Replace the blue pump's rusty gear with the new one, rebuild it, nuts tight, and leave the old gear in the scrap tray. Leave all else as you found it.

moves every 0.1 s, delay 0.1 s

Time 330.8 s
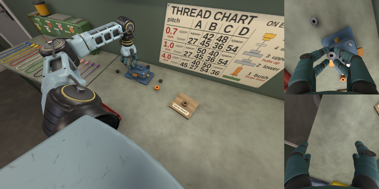C553 R602561239499600499497501600112t519434631i519566631m481566631r481434631e589506164 L482605389500600500575500566009t518513631i519487631m481487631r481513631e428555335 E547552

L500499498500422500500
L500499499500421500500
L500499499500421500500
L500499499500422500500
L500499499500422500500
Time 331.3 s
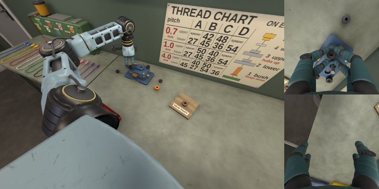C553 R602561239499600499497501600112t519434631i519566631m481566631r481434631e589506164 L482605389500600500469500595010t518513631i519487631m481487631r481513631e428555335 E547552

L500499499500422500500
L500500499500422500500
L500501498500422500500
L499503498500422500500
L499503498500425500500t500495500i500505500m500504500r500495500
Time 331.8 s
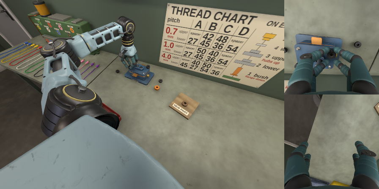C553 R602561239499600499497501600112t519434631i519566631m481566631r481434631e589506164 L482605389500600500405500530010t518513631i519487631m481487631r481513631e428556335 E547552

L499503499500445499500
L500502499500468499500t500495500i500505500m500505500r500495500
Lt500495500i500505500m500505500r500495500
Lt500499500i500499500m500505500r500495500
Lt500498499i500501499m500501499r500498499
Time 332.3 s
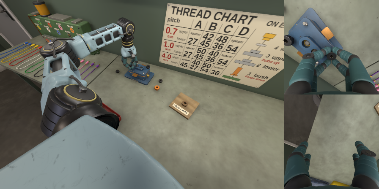C553 R602561239499600499497501600112t519434631i519566631m481566631r481434631e589506164 L482606389500600500408500462000t519507632i519492631m481492631r481507632e428556335 E547552

Lt500494497i500509497m500507497r500492496
Lt500490496i500514495m500512495r500487494
Li500513495
hold
Lm500510495
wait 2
L499499499500524500500
L499499499500549501500
